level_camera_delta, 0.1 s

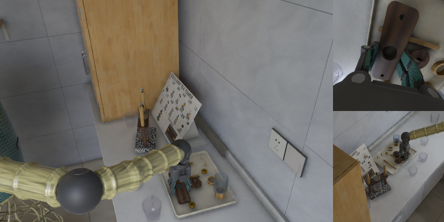R 19 968 897, -3 100 8, 96 0 27, 55. Camera 1775, -2 53 85, 100 4 0

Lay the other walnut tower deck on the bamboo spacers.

R500496500500500500492
